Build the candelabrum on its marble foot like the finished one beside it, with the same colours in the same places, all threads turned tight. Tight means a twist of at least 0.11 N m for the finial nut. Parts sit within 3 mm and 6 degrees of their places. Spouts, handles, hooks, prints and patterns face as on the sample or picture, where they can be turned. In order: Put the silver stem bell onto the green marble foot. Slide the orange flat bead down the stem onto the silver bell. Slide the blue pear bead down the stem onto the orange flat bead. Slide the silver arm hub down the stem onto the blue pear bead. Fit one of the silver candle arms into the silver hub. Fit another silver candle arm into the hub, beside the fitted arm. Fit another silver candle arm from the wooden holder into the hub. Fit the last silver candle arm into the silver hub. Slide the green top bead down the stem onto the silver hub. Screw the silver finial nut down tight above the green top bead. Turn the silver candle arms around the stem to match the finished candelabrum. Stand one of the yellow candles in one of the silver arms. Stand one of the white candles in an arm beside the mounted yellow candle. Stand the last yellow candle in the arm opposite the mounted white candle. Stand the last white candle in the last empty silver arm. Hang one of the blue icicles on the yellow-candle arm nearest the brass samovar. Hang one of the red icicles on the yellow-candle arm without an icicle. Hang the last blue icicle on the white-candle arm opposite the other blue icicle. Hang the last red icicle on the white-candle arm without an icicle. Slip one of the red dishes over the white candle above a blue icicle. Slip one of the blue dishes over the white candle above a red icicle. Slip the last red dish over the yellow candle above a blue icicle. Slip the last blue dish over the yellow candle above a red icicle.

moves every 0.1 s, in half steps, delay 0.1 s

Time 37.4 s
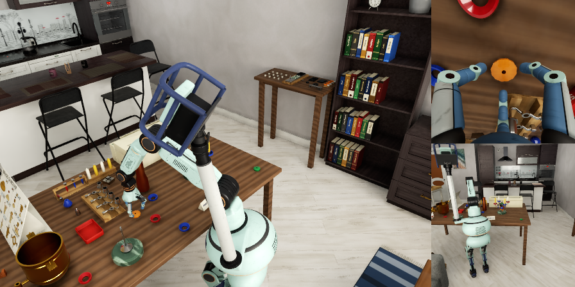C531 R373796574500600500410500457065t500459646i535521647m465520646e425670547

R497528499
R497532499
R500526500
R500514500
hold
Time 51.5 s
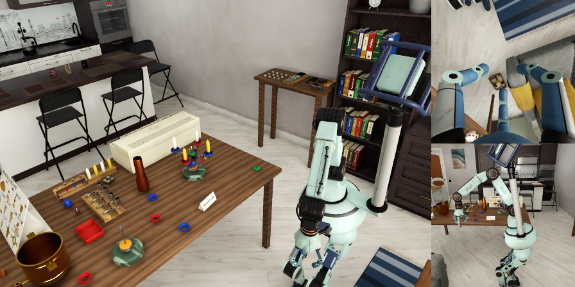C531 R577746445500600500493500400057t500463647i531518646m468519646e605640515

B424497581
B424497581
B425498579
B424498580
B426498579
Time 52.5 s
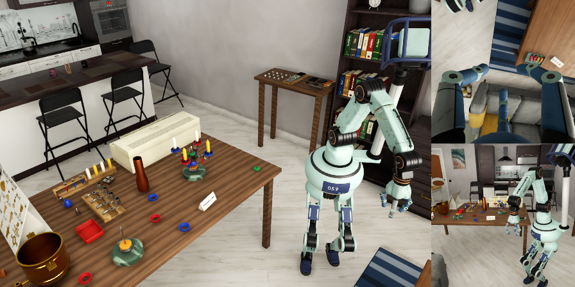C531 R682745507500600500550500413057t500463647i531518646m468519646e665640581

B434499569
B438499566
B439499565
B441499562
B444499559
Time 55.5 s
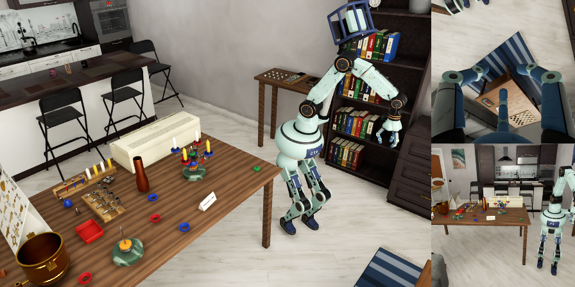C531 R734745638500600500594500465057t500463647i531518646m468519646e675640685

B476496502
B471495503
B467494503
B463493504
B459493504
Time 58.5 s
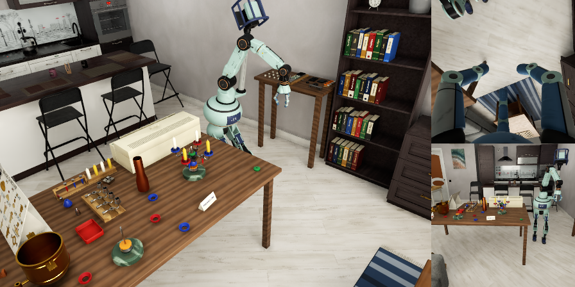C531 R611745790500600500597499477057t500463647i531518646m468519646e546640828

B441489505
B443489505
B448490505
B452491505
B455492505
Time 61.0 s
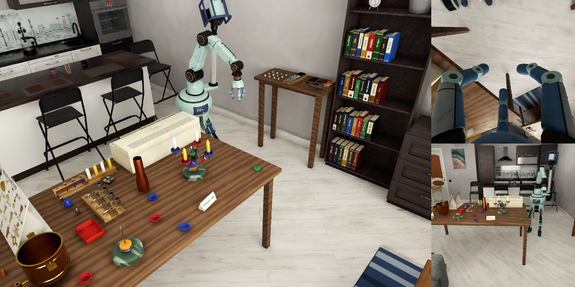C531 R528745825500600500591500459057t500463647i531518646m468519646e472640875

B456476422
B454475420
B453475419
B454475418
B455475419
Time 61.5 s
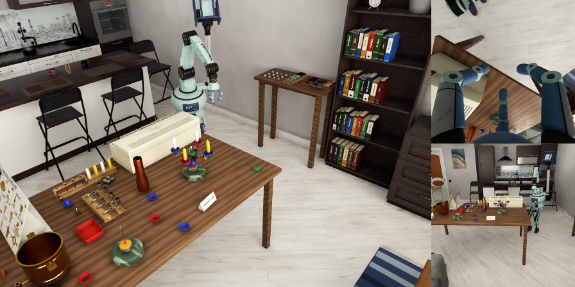C531 R476745823500600500573500432057t500463647i531518646m468519646e436640890

B457476423
B458477426
B461479431
B464480436
B469482444
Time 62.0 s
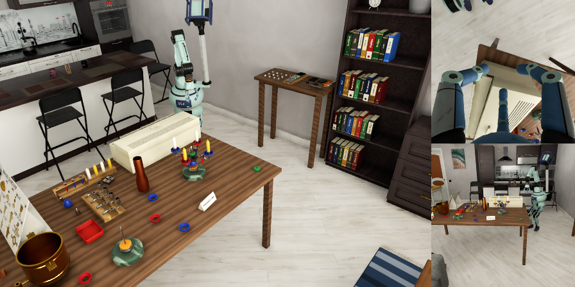C531 R436745833500600500553499415057t500463647i531518646m468519646e417640905

B473484451
B478487459
B483490468
B488492478
B493495488
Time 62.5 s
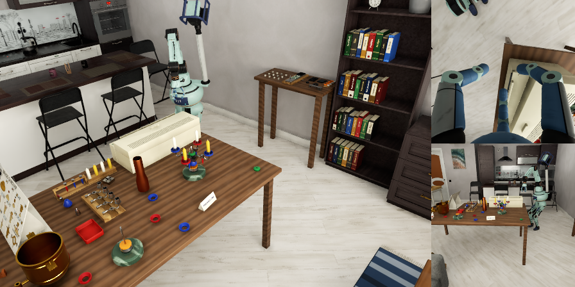C531 R411745845500600499538499407057t500463647i531518646m468519646e405640920

hold
hold
hold
hold
hold
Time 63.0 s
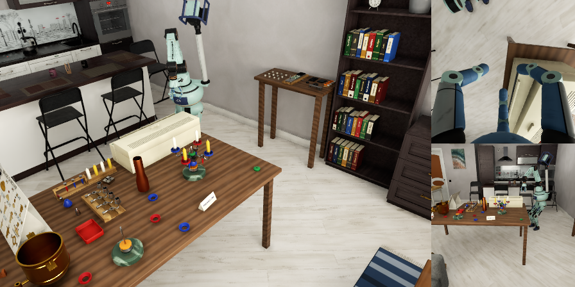C531 R408745846500600500536500407057t500463647i531518646m468519646e404640922

B501500500
B503499500
B507497500
B513495501
B518494501
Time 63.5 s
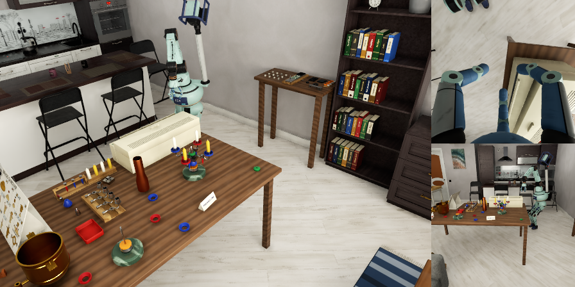C531 R408745846500600499536500407057t500463647i531518646m468519646e403640921

B522493501
B527491501
B531489501
B535488501
B539487502
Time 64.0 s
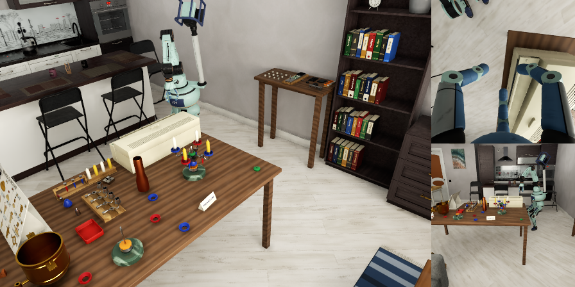C531 R400745835500600499536500407057t500463647i531518646m468519646e395640910

B543485502
B547484502
B550483502
B553482503
B556480503
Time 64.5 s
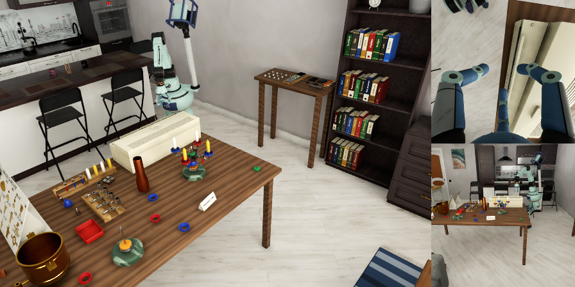C531 R385745815500600499537499407057t500463647i531518646m468519646e380640890

B559479503
B561479503
B564478503
B567477503
B568477503
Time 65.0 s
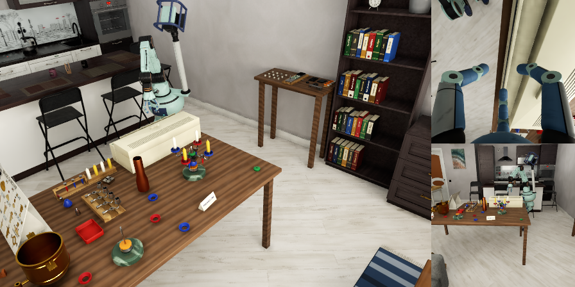C531 R366745787500600499538499408057t500463647i531518646m468519646e360640862

B568477503
B569476503
B570476503
B571476503
B572476503
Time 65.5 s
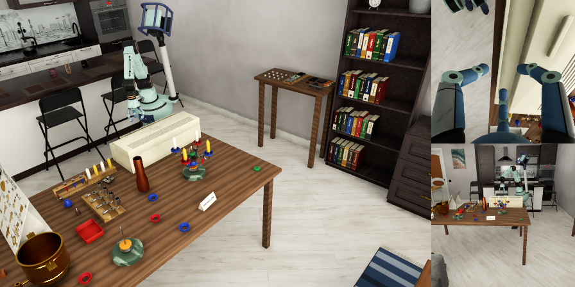C531 R344745755500600500539500408057t500463647i531518646m468519646e337640830

B570476503
B570475503
B570476503
B569477503
B567477503
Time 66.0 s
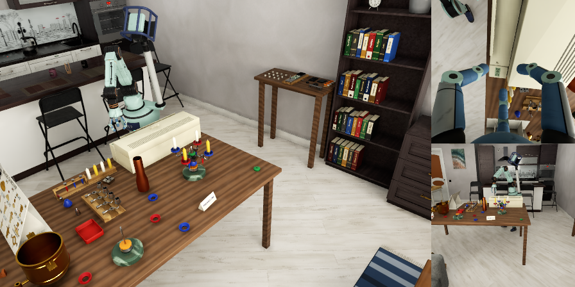C531 R321745722500600499540499408057t500463647i531518646m468519646e313640797

B566477503
B564478503
B561479503
B559480503
B555481502
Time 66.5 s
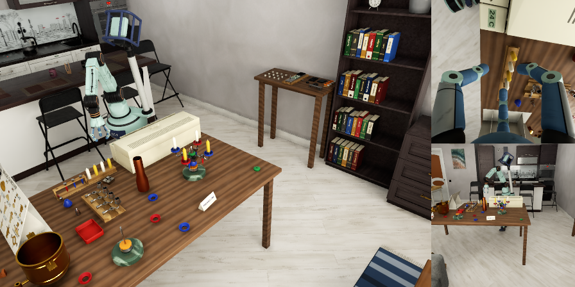C531 R301745692500600500541500409057t500463647i531518646m468519646e293640767

B552482502
B550483502
B545484502
B542485502
B538487502
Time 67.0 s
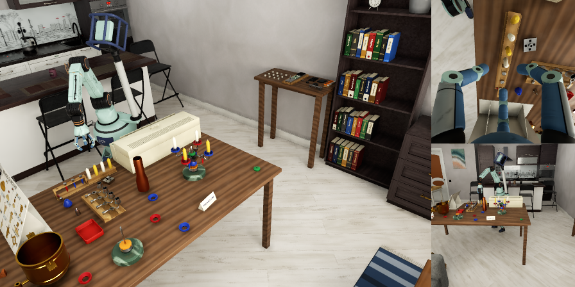C531 R285745667500600500542500409057t500463647i531518646m468519646e276640742

B534489502
B530490501
B525491501
B521493501
B516494501
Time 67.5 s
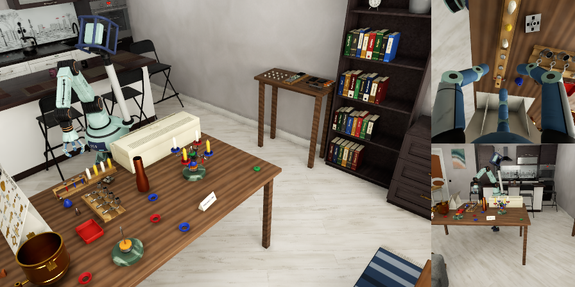C531 R276745652500600500542500409057t500463647i531518646m468519646e266640727

B512496501
B507498500
hold
hold
hold
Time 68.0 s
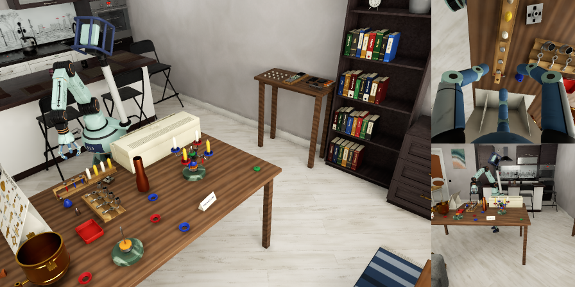C531 R273745647500600500543500410057t500463647i531518646m468519646e263640722

hold
hold
hold
R501502497
R497514485
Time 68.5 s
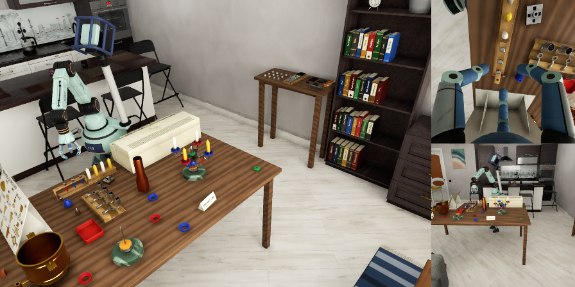C531 R273745647500600500543500410057t500463647i531518646m468519646e263640722

R496530467
R495550444
R495564429
R493570423
R491572423
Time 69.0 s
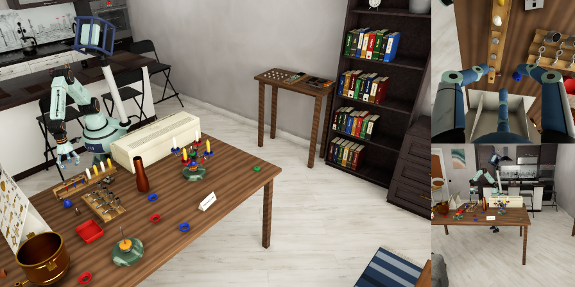C531 R272757634500600500543500410057t500463647i531518646m468519646e264648710

R490572421
R491572420
R492572422
R493572423
R493568426
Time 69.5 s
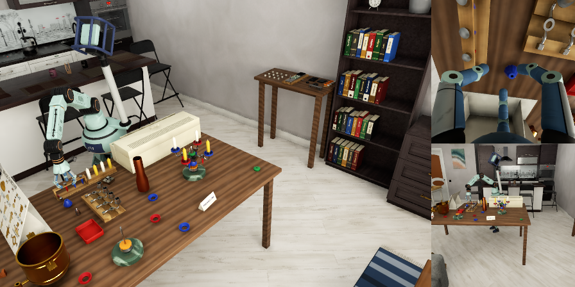C531 R270776613500600501543500410057t500463647i531518646m468519646e264669690

R492560432
R494546449
R497532466
R499514484
hold
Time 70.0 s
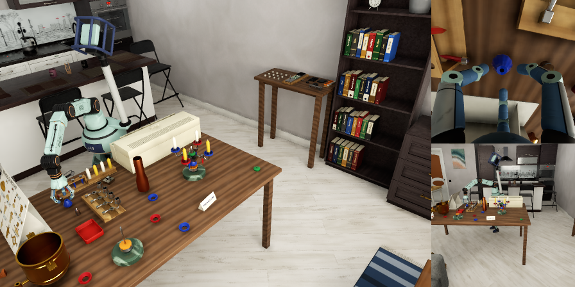C531 R269789599500600500543500410057t500463647i531518646m468519646e264691678

R500500500500500500500
R500500500
hold
R500502500
R500512507
R500524514
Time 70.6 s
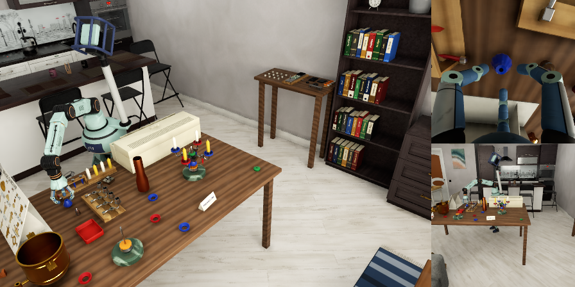C531 R269789599500600500543500410057t500463647i531518646m468519646e264692678

R499538513
R499546506
R500542500
R499528498
R500514500
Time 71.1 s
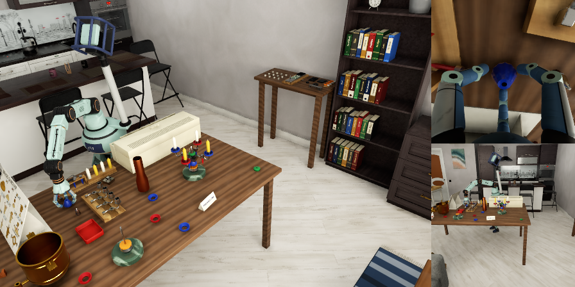C531 R268799601500600500543500410057t500463647i531518646m468519646e264696677

hold
hold
Rt500505500i496498500m504497500
hold
Rt500505500
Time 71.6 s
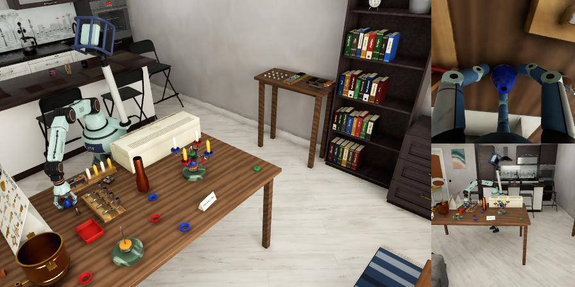C531 R268801601500600500543500410053t500465647i530517646m470518646e264697677

Rt500505500i499500500m504498500
Rt500505500i501501500m504498500
Rt500502500m504498500
Rt500503499i495497499m504498499
Rt500508497i489493497m510494496
Rt500513495i483490494m515490493
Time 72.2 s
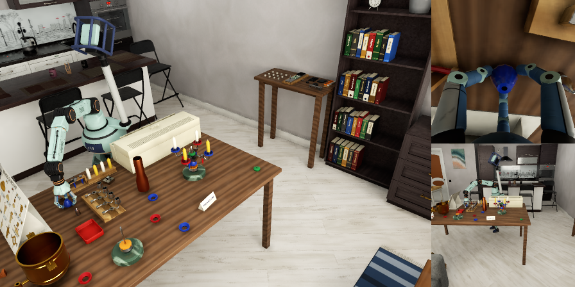C531 R268801601500600500543500410045t500471647i528517646m474516647e264697677

Rt500513495m515490493
hold
hold
R498480501
R496460500
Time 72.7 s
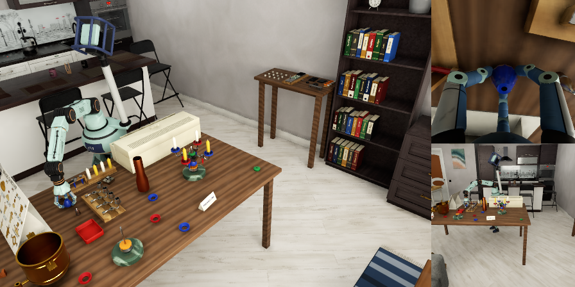C531 R268800601500600500543500410043t500472646i527516646m475515646e264697677

R488434503
R480416506500498500500
R473406506
R468408506
R468408506500498500500
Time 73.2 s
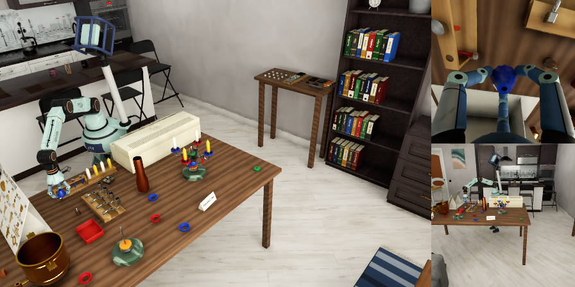C531 R264780602500600500543499410043t500472646i527516646m475515646e262685681

R468406506
R469406508501498502500
R469408508
R471414507m514490494
R473424506502498499500
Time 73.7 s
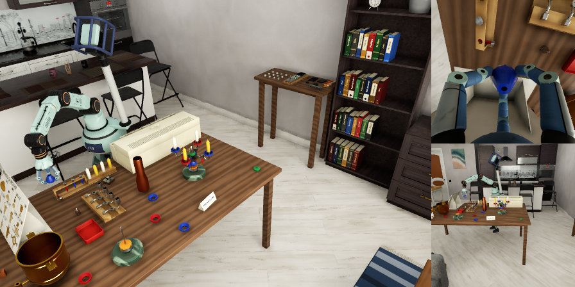C531 R255755604500600500545500411043t500472646i527516646m475515646e258673687

R479444504
R487462501
R494482502
hold
hold
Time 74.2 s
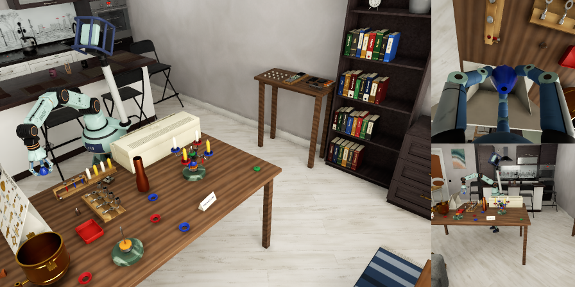C531 R251744604500600500546500411043t500472646i527516646m475514646e256669690

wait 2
B499500500
B495502500
B487505500
B477508500
B467511500
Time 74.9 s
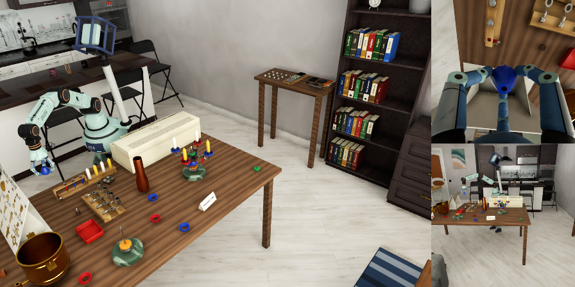C531 R253745607500600501546500411043t500472646i527516646m475514646e257669692

B459514500
R502496503i485490494m514489494 B452517500
B446519500
B441520500
B438521501
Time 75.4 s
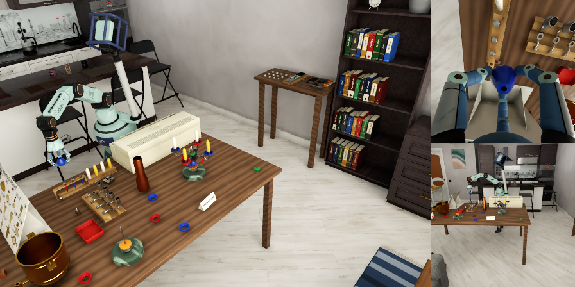C531 R268744629500600500546500411043t500471646i527516646m475514646e271669712

B437522501
B436522500
B436522500
B440521500
B443520500
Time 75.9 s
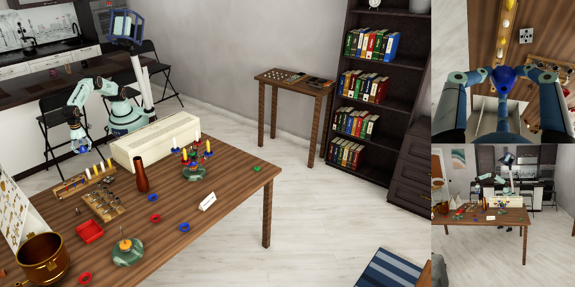C531 R288744660500600500546500411043t500471646i527516646m474514646e291669742

B448518500
B454516500
Ri486489494m514490494 B462513500
B471510500
B480507500
